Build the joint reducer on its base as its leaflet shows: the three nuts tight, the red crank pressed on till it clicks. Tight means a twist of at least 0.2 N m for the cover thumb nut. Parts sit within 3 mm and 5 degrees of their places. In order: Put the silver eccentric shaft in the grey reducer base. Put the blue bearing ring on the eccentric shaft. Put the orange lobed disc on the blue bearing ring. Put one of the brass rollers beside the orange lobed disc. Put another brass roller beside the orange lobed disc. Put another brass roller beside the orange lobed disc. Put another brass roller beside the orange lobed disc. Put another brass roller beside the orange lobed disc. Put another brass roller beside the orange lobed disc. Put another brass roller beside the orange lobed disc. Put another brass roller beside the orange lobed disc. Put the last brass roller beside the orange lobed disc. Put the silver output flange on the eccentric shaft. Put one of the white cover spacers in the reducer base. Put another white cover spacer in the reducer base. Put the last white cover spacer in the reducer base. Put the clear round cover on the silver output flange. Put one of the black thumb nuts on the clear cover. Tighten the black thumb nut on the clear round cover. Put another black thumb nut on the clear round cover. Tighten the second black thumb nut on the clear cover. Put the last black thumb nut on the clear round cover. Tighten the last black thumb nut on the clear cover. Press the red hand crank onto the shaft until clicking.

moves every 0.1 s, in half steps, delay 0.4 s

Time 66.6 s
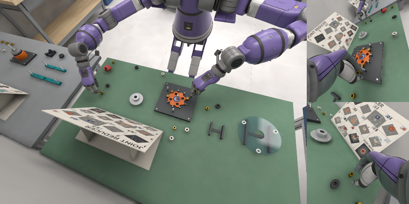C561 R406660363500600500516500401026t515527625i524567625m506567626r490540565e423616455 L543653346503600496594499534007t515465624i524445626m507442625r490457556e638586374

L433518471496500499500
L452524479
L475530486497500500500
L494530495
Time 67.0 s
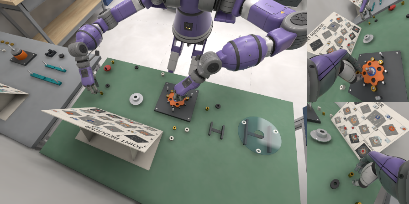C561 R406661363500600500516500401026t515527625i524567625m506567626r490540565e423616455 L522652337505600494594498534006t516464624i524445626m506442625r490457556e617584361

L501530498
L502528501
L500516500
hold
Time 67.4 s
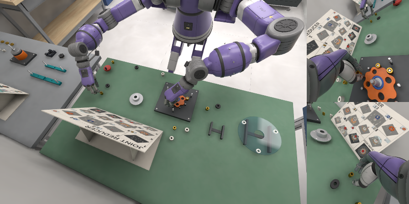C561 R406661363500600500516500401026t515527625i524567625m506567626r490540565e423616455 L513657333506600492594497534006t516464624i524445626m506442625r490457556e604586357

hold
L500504500
R501502498 L501506498504500501500t501488496i499506498m500507497
R509514492 L500508497513500500500t500496499i500502499m500502499
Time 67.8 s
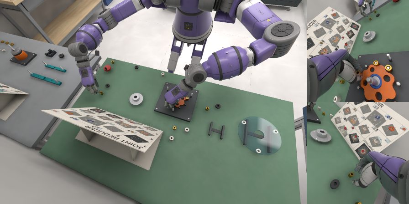C561 R406660362500600500516500401026t515527625i524567625m506567626r490540565e423616455 L513662333505599491594498534006t516464624i524445626m506442625r490457556e604589357

R518528489t500504500i500497500m500496500 L500508494519500503500t500501500i500499500m500499500
R513538491t500506500i500495500m500494500 L500506497514500502500t500501500i500498500m500499500
R505538497t500506500i500495500m500494500 Lt500501500i500497500m500498500
R500524500t500506500i500495500m500494500 L500500500500500500500t500502500i500497500m500498500
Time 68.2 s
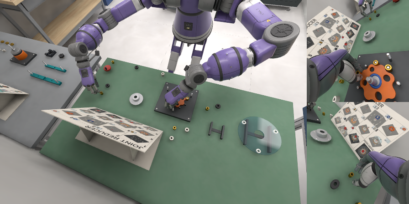C561 R406661362500600500516500401026t515527625i524567625m506567626r490540565e423616455 L514663333505600494594497534006t516464624i524445626m506441625r490457556e604589357

Rt500505500i500495500m500494500 L500496500t500506500i499493500m500494500r500501502
R500500500t500505500i500495500m500494500 L501478498t500507500i499493500m500495500r500501505
Rt500501499m500499499 L504460498t500503500i500496500m500499500r500501505e510472504
Rt501508497i499497498m500496497 L519448490500496500500t500503500i500496500m500498500r500501506
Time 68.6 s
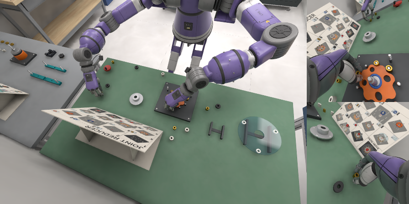C561 R409667361500600500516500401016t515532625i524563626m506562626r490540565e424619454 L513663333504600502594495533010t515466624i524443626m506440625r490457556e603590356

Rt501515494i499495497m500494496r500501498 L537448479500492500500t500501500r500501505
Rt502520493i499493497m499491496r500500497 L561460466499486502500r500501504
Rt502518494 L580472453499482502500
Ri498491497r500500497 L594484446500478503500r500500502
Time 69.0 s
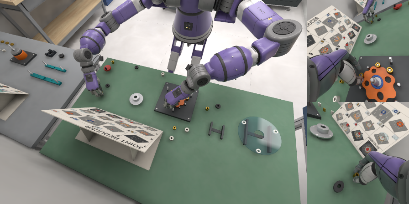C561 R408668361500600500516500401010t515533625i524559626m506558626r490540565e425620454 L514657332504600501594496534022t515472624i524436626m506435625r490459560e604588357

Rt501515495i497489496m500493497r500500497 L595492445500478503500r500500501e563500528
L593496448499480502500e553496527
Rr500500497 L587494448499480502500
L579496455499482502500
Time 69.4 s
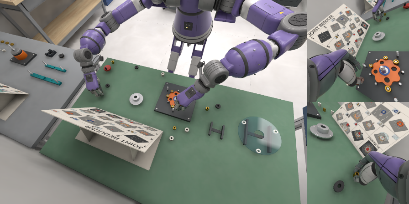C561 R408669361500600500516500401006t515538624i525560626m505556625r490540563e425620454 L528650324503600501590497544025t515473624i524434626m506433625r490460565e615584360

L568500461500484500500
Rm500494497r500501498 L552496471499488502500
L537496479499492502500
L520498489498496499500
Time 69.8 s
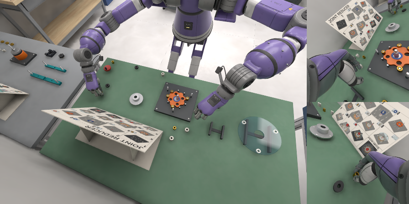C561 R408668361500600500516500401006t515537624i524560625m506556625r490540560e425619454 L545648315501600501583499556025t515473624i524434626m506433625r490460566e627584366

Rr500501499
hold
hold
R506482500r499501499
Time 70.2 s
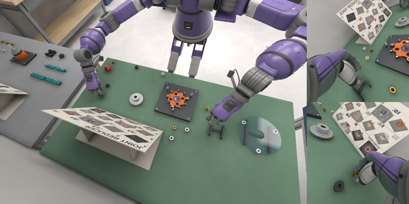C561 R408669361500600500516500401006t515537624i524560625m506556625r490541557e425619454 L558648308499600500577500563025t515473624i523434626m506433625r490460566e632586370

R515464497
R540458490
R567466484
R587476482500500497500
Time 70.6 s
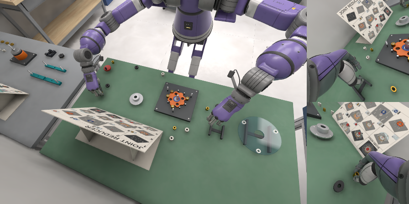C561 R408669361500600500516500401006t515537624i524560625m506556625r490542556e425619454 L558648308500600500577500564025t515473624i524434626m506433625r490460566e632586370

R599480480
R603486478
R605490477500498497500
R605490477e509512471
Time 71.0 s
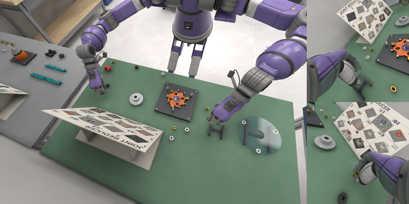C561 R419660359500600500516500401006t515537624i524560625m506556625r489543555e424618455 L558648308500600500577500563025t515473624i524434626m506433625r490460566e632586370

R606488478500500497500
R605490480500500497500
R603490478498500496500m500495498
R605490477
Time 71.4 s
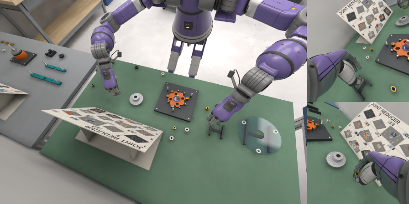C561 R438658355502600500516500401006t515537624i524560625m506556625r489543555e426620451 L558648308500600500577500563025t515473624i524434626m506433625r490460566e632586370

R603490478
R603488478500500497500
R603490478
R603490478
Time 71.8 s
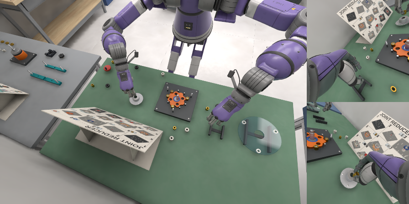C561 R463655350504600499516499401006t515537624i524560625m506556625r489543555e429623443 L558648308500600500577500563025t515473624i524434626m506433625r490460566e632586370

R605490480498498499500e548506438
R606490478e552504437
R603490478500500497500e558504439 Le500494500
R603490478
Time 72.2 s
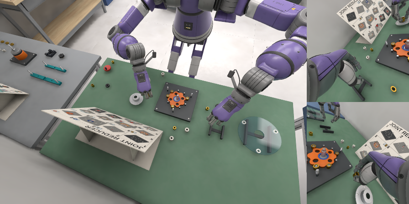C561 R483653345505600499516498401006t515537624i524560625m506556625r489543555e438628430 L558648308500600500577500563025t515473624i524434626m506433625r490460566e632586370

R601492479500500497500
R592504482
R577514485498500499500
R555524489
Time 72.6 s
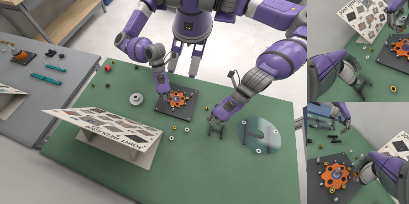C561 R505651341506600499517498401006t515537624i524560625m506556625r489543555e449629417 L558648308500600500577500564025t515473624i524434626m506433625r490460566e632586370

R539530492498500499500i498488496 L500500500
R518532494
R506530500
R500528500
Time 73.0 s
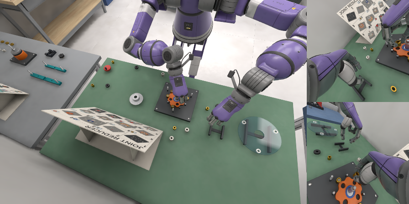C561 R526652337508600499517498401006t515537624i524560625m506556625r489543555e463630408 L558648308500600500577500563025t515473624i524434626m506433625r490460566e632585370

R499524502
R500516500
hold
hold
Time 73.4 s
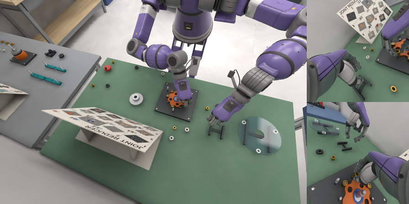C561 R530659336508600499517497401006t514537624i525559625m506556625r489543555e467633408 L558648308500600500577500563025t515473624i524434626m506433625r490460566e632586370

R499500502
hold
hold
R500502500502500501500
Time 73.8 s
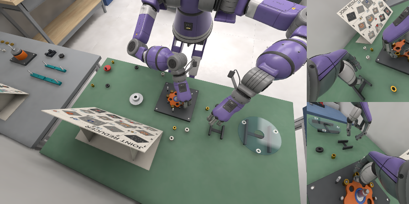C561 R530662336508600499517497401006t514537624i525559625m506556625r489543555e467634409 L558648307500600500577500563025t515473624i523434626m506433625r490460566e632586370

R498506499503500505500t502511496i497491496m500496498
R501508498506500511500t501504499i499497499m500499499
R503510497510500516500t500499500i500501500m500501500
R501508498508500512500t499499500
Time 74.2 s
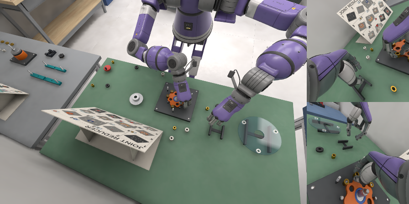C561 R530662336508600499517497401006t514537624i525559625m506557625r489543555e467635409 L558648308500600500577500563025t515473624i523434626m506433625r490460566e632586370

Rt499498500i500501500m500502500
R500500500t500498500i500501500m500503500
R500494500t500494500i500505499m500507500r500499502e497492497 L497500500500498500500
R499478502t500493500i499505499r500499505e494484495 L483506498500492500500
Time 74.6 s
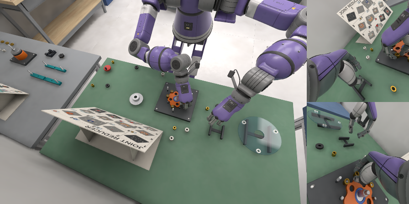C561 R530663335500600504517504401008t515536624i525561626m506557625r489543555e470633406 L558648308500600500577500563025t515473624i523434626m506433625r490460566e632585370

R493458502t500497500i499502500m500502500r501498506 L464512498500488500500
R479444506t500496500i499502500m500503500r501498506 L446518498500482500500
R458442512i499500500r500499505 L435520496500476500500
R429460521r500500504 L423524497500470500500
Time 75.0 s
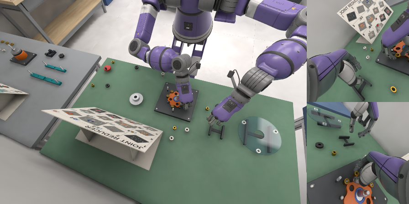C561 R530662336499600504516504401016t515532624i525564625m506562625r489542556e470631405 L557648307500600500576500565025t515473624i523434626m506433625r490460566e632585370

R404482528 L413528496500466500500
R395502533500500500500 L412528495499468502500e418508466
R393506532r500500501e418502564 L413526496499468502500e413508469
R395510533e423496568 L426522497498472499500
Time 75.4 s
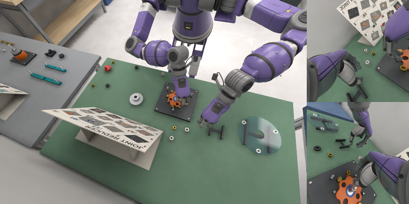C561 R524651337499600504517504401024t515528624i523567625m506566625r490540564e466627404 L545652307500600500566499575025t515473624i523434626m506433625r490460566e625585365

R393508532500500500500 L438518499498476499500
R393510532 L453516499500482500500
R394508530498500499500 L464510498499488502500
R396510532 L483506498499494502500
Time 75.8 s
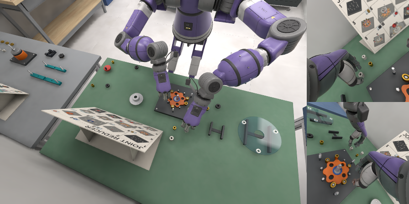C561 R502651344499600503517503401025t515527624i523567625m506566625r490540566e450628415 L527657306500600500546500589025t515473624i523434626m506433625r490460566e607587358

R393508532 L493502499
R396508532 L500500500
R394510530
R393510532
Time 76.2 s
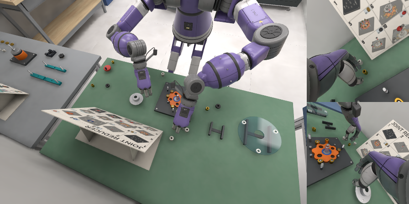C561 R479653351500600502516502401025t515527624i523567625m506566625r490540566e436626431 L518661306500600500536500593025t515473624i523434626m506433625r490460566e595589355

R393508532499500502500e472468566
R396508532
R394508530498500499500
R393510532
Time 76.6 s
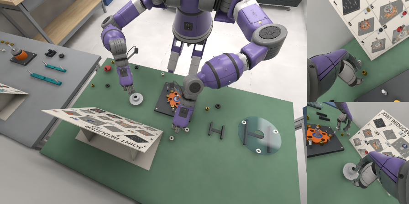C561 R456655357500600502517502401025t515527624i523567625m506566625r490540566e427623447 L518661305500600500535500594025t515473624i523434626m506433625r490460566e594590355

R392508533
R396510532
R393508532499500502500
R396510532
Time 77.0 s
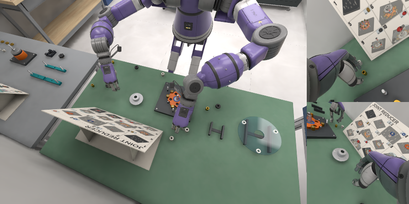C561 R433657364500600501517501401025t515527624i523567625m506566625r490540566e423617459 L518661305500600500535500594025t515473624i523434626m506433625r490460566e594590355

R400508530
R410508528
R425506522
R443506517
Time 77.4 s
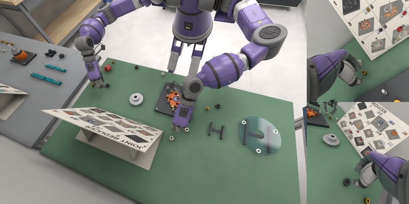C561 R411658371500600500517500401025t515527624i523567625m506566625r490540566e421613465 L518661305500600500535500594025t515473624i523434626m506433625r490460566e594590355

R458504512499502502500
R478502507
hold
hold
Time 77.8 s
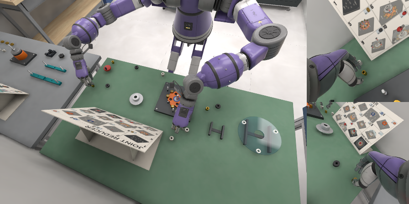C561 R393660376500600500517500401025t515527624i523567625m506566625r490540566e421613464 L518661305500600500535500594025t515473624i523434626m506433625r490460566e594590355

hold
L488514495
L481530491t500498500i500503500m500503500
L484540494t500496500i500506500m500505500
L494536498m500505500
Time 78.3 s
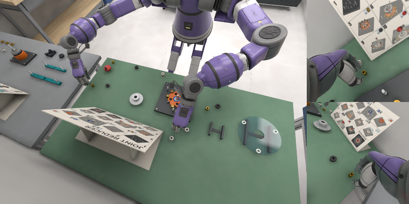C561 R389660377500600500516500401025t515527624i523567625m506566625r490540566e421613463 L518661305500600500535500594025t515473624i523434626m506433625r490460566e594590355

L500522500t500496500i500506500m500505500
L500508500t500497500i500506500m500505500
Lt500497500i500506500m500505500
Lt500496501i500506500m500505500
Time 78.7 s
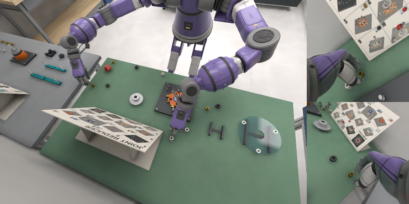C561 R389661377500600500516500401025t515527624i523567625m506566625r490540566e421613463 L515666304500600500535500594021t515472624i524436626m506436625r490460566e590593355

Lt500501500i500507499m500501499
Lt500494498i499503498m500503498
Lt501487495i498505497m500505497r500500497
Lt502483495m500506498
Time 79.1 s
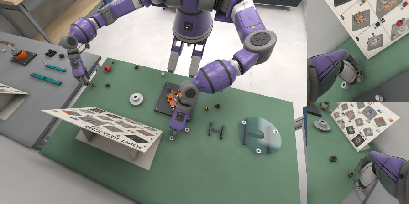C561 R389660378500600500516500401025t515527624i523567625m506566625r490540566e421613463 L515669304500600500535500594011t515468624i524443626m506441626r490460566e590595355

Lt501488497i499504499m500505498r500500497
Lt501490497r500500497
L500498500i499506498m500507497
L500482503r500500497
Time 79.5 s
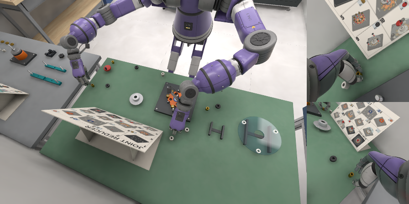C561 R389660378500600500516500401025t515527624i523567625m506566625r490540566e421613463 L515669304500600500535500594008t515467624i524446625m506443625r490460565e590595355

L499464510e504474498
L495452527498504499500t501489496r500499497
L491448547497506500500t501488496
L485446566497510500500r500499498
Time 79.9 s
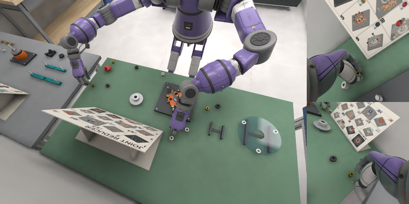C561 R389660378500600500516500401025t515527624i523567625m506566625r490540566e421613463 L515669304500600500535500594007t515466624i524445626m506442626r490460561e590595355

L484450579497512500500t501486495m499507496r500499498
L482468588499512502500t502485495i498506497m499508496e509476502
L482484591497512503500r500499499e502484501
L483502583496512502500i498507497
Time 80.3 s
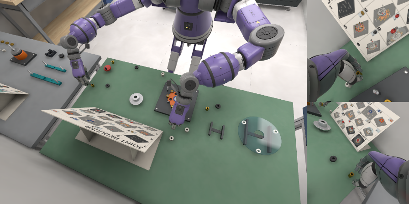C561 R389660377500600500516500401025t515527624i523567625m506566625r490540566e421613463 L514659310500600499538501593007t515466624i524446625m507443625r490459558e593589355

L485510572497510500500t501485495
L490520552500508500500
R498500499 L494526534
L497526516
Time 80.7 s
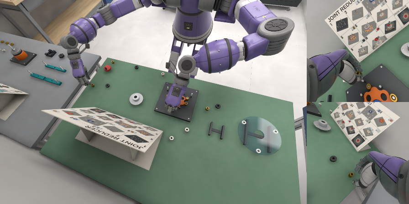C561 R389661378500600500516500401025t515527624i523567625m506566625r490540566e421613463 L510652328498600496545504589007t516466624i523446625m506443625r490458556e595584355

L499526504
L500526500
L500524500e497512500
L500514500e497504500
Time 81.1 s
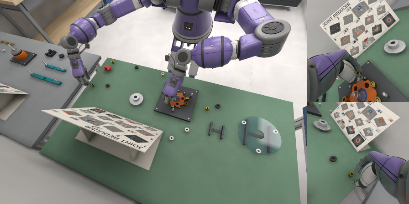C561 R389660377500600500516500401025t515527624i523567625m506566625r490540566e421613463 L508656339497600494550506586007t516466624i523446625m506443625r490457556e594587355

hold
hold
hold
L500504500
